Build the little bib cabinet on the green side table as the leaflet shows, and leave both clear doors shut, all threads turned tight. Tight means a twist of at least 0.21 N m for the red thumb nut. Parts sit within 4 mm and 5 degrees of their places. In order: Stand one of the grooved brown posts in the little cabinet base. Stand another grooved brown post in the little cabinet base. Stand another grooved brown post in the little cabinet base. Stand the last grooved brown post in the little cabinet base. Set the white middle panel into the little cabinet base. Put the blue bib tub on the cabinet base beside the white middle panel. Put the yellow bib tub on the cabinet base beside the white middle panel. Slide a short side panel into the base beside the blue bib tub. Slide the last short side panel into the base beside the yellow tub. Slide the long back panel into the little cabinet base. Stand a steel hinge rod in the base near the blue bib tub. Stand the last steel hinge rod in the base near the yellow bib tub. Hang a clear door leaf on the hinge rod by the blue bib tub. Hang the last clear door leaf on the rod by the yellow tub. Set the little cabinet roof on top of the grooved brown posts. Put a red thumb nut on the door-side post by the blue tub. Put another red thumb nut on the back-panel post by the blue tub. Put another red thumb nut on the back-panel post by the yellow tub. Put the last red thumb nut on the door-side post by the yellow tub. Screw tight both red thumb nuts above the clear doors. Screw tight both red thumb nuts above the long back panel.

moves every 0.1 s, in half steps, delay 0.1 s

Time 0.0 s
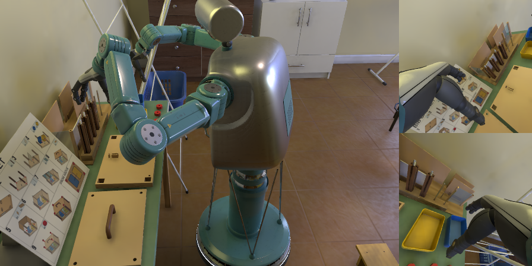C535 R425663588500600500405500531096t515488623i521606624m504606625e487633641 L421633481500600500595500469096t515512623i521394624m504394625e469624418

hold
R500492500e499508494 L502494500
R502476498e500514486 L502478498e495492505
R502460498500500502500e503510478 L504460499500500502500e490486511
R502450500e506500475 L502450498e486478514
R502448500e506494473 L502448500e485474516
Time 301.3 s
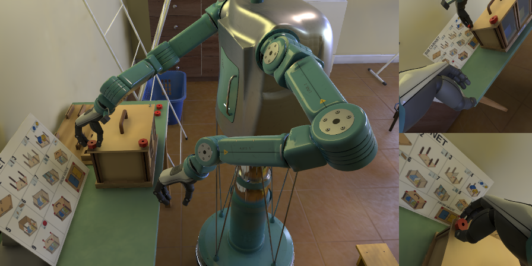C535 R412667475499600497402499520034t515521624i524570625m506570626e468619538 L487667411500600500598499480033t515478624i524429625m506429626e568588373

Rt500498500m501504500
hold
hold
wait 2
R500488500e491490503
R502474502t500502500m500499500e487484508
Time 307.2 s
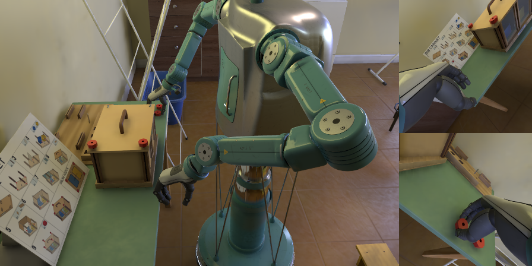C535 R449711596500600500400500494024t515526624i524565625m506565625e506608632 L487667411500600500598499480033t515478624i524429625m506429626e568588373

R486456486496494499500
R474442472494490497500
R457438453489484494500
R443440438485478494500
R434440431483476495500
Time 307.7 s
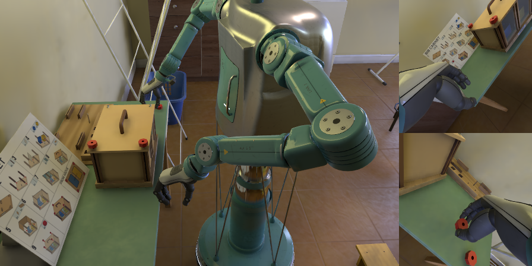C535 R442698588503600494401502485024t515526625i524565625m506565625e504602634 L487667411500600500598499480033t515478624i524429625m506429626e568588373

R432440429483476493500
R432440427483474493500e453498478
R432440427483474493500e444498471
R432440429483474495500e444504467
R432440427483474495500
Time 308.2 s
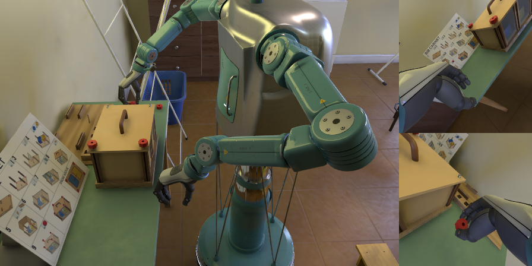C535 R422680567512597479408503460024t515526624i524565625m506565625e490602627 L487667411501600500598499480033t515478624i524429625m506429626e568588373

R432440427483474493500t500513497i499494499m500493498
R432440427483476493500
R438446430483476495500
R447454439484478496500t500514496m500492497
R464470458490486496500t500515496i499493498
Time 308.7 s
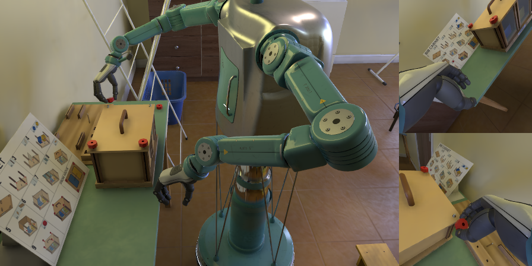C535 R407667549522593470418501442024t515526624i524565625m506565626e477606615 L487667411500600500598499480033t515478624i524429625m506429626e568588373

R479488477494494499500t501517495m500491496
Ri499492498
Rm500491497
R500500500500500500500
R500500500
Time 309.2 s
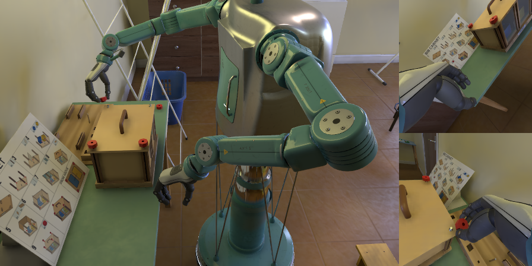C535 R403664545525591467421499438023t514527624i524565625m506565626e472607608 L487667411500600500598499480033t515478624i524429625m506429626e568588373

hold
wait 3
R509504497502502500500
R515506494502504500500
R519506493502504502500
R519506493502504502500
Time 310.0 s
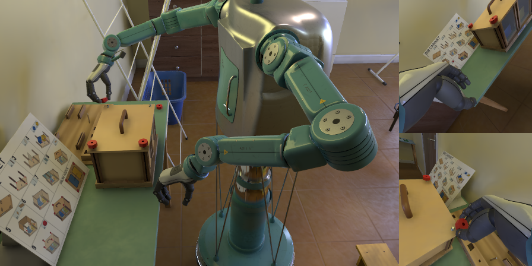C535 R405665544524591468420500440023t514527624i524565625m506565626e473607611 L487667411500600500598499480033t515478624i524429625m506429626e568588373

R513508496
R504510499
R503508496
R503502494
R505500495502500500500t503516495i498492497
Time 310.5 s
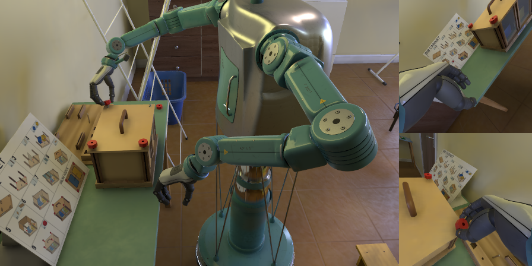C535 R408667543523592468419499441023t514527624i524565625m506565626e474607611 L487667411500600500598499480033t515478624i524429625m506429626e568588373

R505500495506500503500
R505500495515500510500
R505498493522500518500t502514497i499493498m500492497
R505498493527500522500t501513497i499494498
R505500495529500523500e494480501
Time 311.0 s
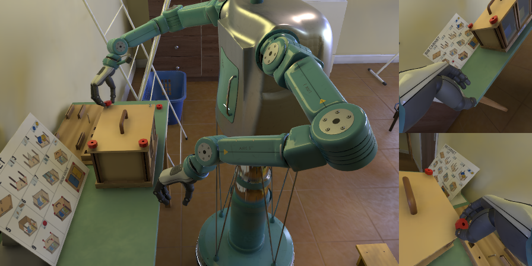C535 R408667542516596477419499441024t515526624i524565625m506565626e474605612 L487667411500600500598499480033t515478624i524429625m506429626e568588373

R505502495529500523500t501515496i499493498
R503502494527500520500t501517496m500491497
R501502496516500515500t501513497i499494499m500493498
R500504500
hold
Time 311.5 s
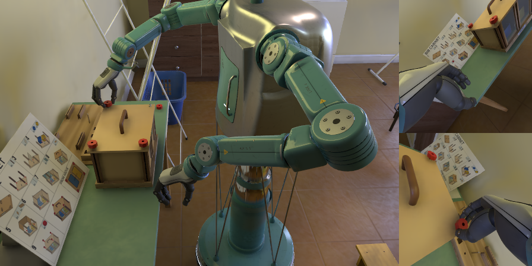C535 R409667541498600499419498441024t515526624i524565625m507565626e473603612 L487667411500600500598499480033t515478624i524429625m506429626e568588373

hold
R500502500t501514497m499492497
Rt501513497
Rt501515496i498493498
Rt501517496i498492498m500491497
R500502500502506498500t501518495i498491497
R500502500500538498500t501516496i499492498
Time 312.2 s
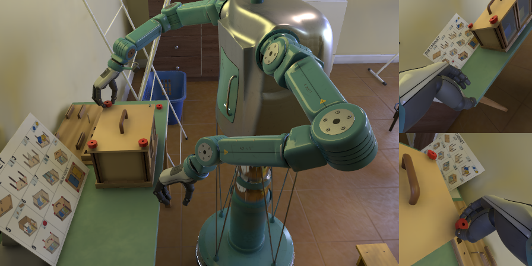C535 R409667542498600500419498442024t515526624i524565625m507565626e473603612 L487667411500600500598500480033t515478624i524429625m506429626e568588373

R500502500498576500500t501515496
R500502500498600502500i499493498m500492497
R498502500498610502500t502514497
R498502500498614500500
R500502500498614500500t502513497i499494498m499493497
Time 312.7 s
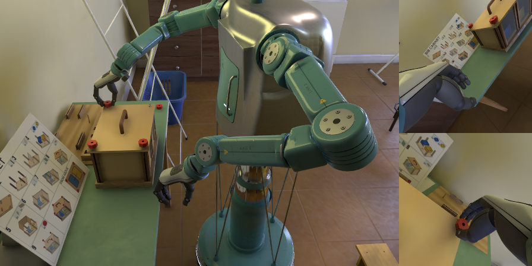C535 R409668542498600500401498513024t514526624i524565625m507565626e470610605 L487667411500600500598499480033t515478624i524429625m506429626e568588373

R502502500500582502500t501506499i499498499m500497499
R502502498502536500500t500501500i500501500m500501500
R500500500500510500500t500499500i500501500
R500500500500502500500t500498500i500502500m500501500
Rt501498500i500502500m500502500
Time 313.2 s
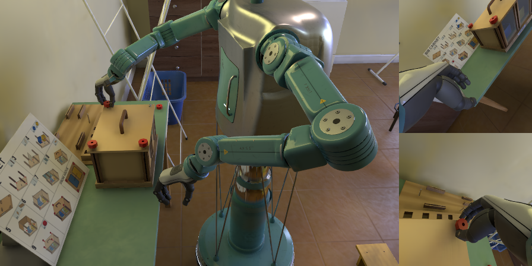C535 R409667542498600500418498557028t513524625i524567625m507566626e466616592 L487667411500600500598499480033t515478624i524429625m506429626e568588373

Rt501497500i500504500m500504500
Rt501493499i500508500m500510499
Rt501495500m500508499
hold
Rm500501500
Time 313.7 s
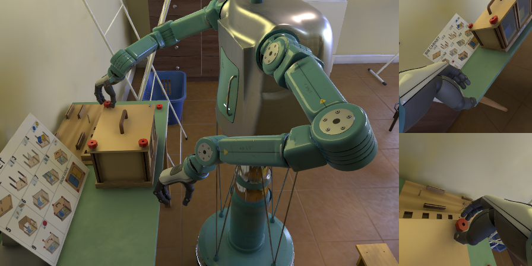C535 R409668542498600500418498557043t515518624i524575625m507576625e466616592 L487667411500600500598499480033t515478624i524429625m506429626e568588373

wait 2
R500492502
R503484509t500501500
R514486526500498500500t500505499i499499500m499498499
R527494547t500501500i500499500m499499500e520486554
R540510569500498500500t500504500i500499500m500498500e535486572
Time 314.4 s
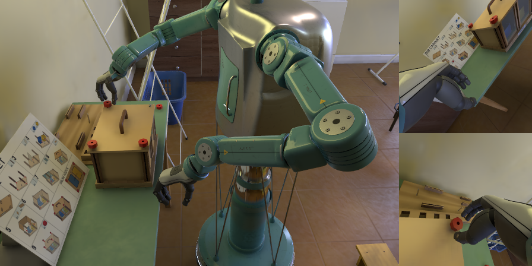C535 R411665545498600500417498556040t515520624i524575625m506575625e467615595 L487667411500600500598499480033t515478624i524429625m506429626e568588373

R548524584500496498500t500499500m500500501
R553532591500496498500t500499500
R552532593500496498500
R551532591500496498500
R549536589500496498500
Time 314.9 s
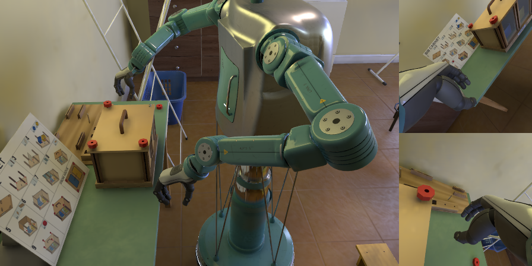C535 R424672568498600500415499553040t515520624i524574625m506575626e480611615 L487667411500600500598500480033t515478624i524429625m506429626e568588373

R550546585500496500500
R548554582500496500500
R546558582500496498500
R544560582500496498500
R544560580500496500500
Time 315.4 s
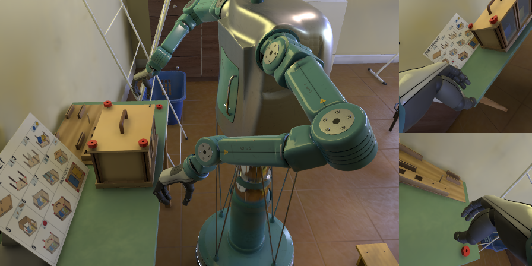C535 R437685590499600500413499550040t515520624i524574625m506575626e495603630 L487667411500600500598500480033t515478624i524429625m506429626e568588373

R545560578500496500500
R543558576500496500500
R538554567500496498500
R527542547
R516528529
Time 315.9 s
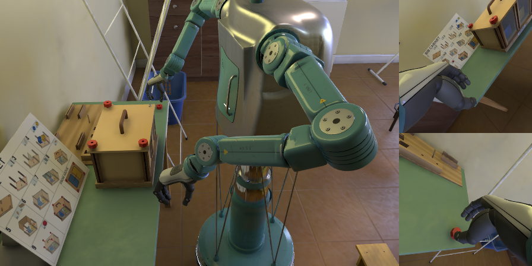C535 R448700609500600500411500547040t515520624i524574625m506575626e503599634 L487667411500600500598500480033t515478624i524429625m506429626e568588373

hold
R502504502
R500500500
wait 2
R500508500
R500518500
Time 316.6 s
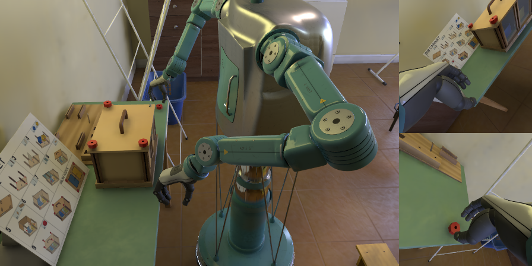C535 R449703612500600500412500547040t515520624i524574625m506575626e504600634 L487667411500600500598499480033t515478624i524429625m506429626e568588373

R500530498
R500536498498500500500t500502500i500498500m500496499
R500534500t500505500i500496500m500494499
R500524500i500496500m500495500e489514492
R500512500t500504500i500496500m500496500
